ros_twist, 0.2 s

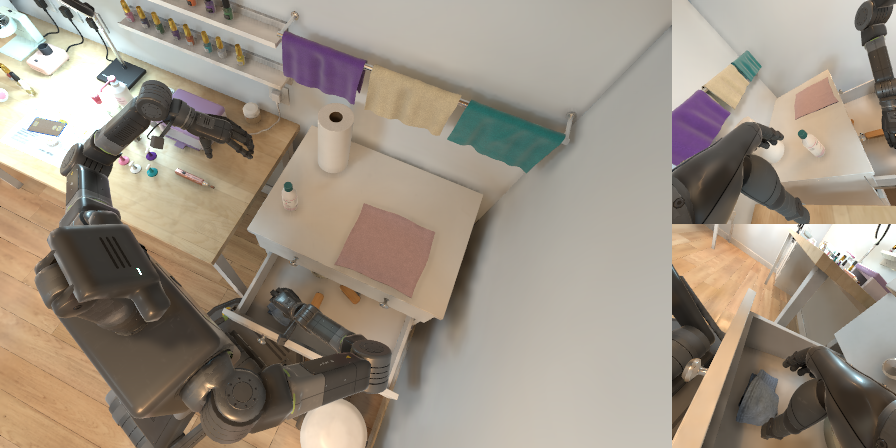R 236 -43 100, -5 7 -100, 0 100 7, 87, tips 15 -3 125, 21 99 126, 4 101 125, -12 100 122, -28 99 105. L 392 280 566, 11 -14 -98, -63 75 -18, 96, tips 15 12 123, 21 -106 124, 4 -106 125, -13 -107 122, -28 -104 102. Base. Camera 148 -302 1397, 33 25 -91, 69 -73 5

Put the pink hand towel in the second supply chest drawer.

right_twist: {linear: {x: 0.038, y: -0.041, z: 0.150}, angular: {x: 0.18, y: 0.03, z: -0.52}}
right_gripper: {position: 0.079}
right_thumb: {thumb_x: 0.001, thumb_y: 0.028, thumb_z: 0.005}
right_index: {index_x: 0.000, index_y: -0.012, index_z: 0.001}
right_middle: {middle_x: 0.000, middle_y: -0.009, middle_z: 0.000}
right_ring: {ring_x: 0.000, ring_y: -0.006, ring_z: 0.000}
right_little: {little_x: 0.000, little_y: -0.006, little_z: 0.002}
left_twist: {linear: {x: 0.000, y: 0.000, z: 0.000}, angular: {x: 0.00, y: 0.00, z: 0.00}}
left_gripper: {position: 0.096}
left_thumb: {thumb_x: 0.000, thumb_y: 0.000, thumb_z: 0.000}
left_index: {index_x: 0.000, index_y: 0.000, index_z: 0.000}
left_middle: {middle_x: 0.000, middle_y: 0.000, middle_z: 0.000}
left_ring: {ring_x: 0.000, ring_y: 0.000, ring_z: 0.000}
left_little: {little_x: 0.000, little_y: 0.000, little_z: 0.000}
cmd_vel: {linear: {x: 0.000, y: 0.000}, angular: {z: 0.00}}
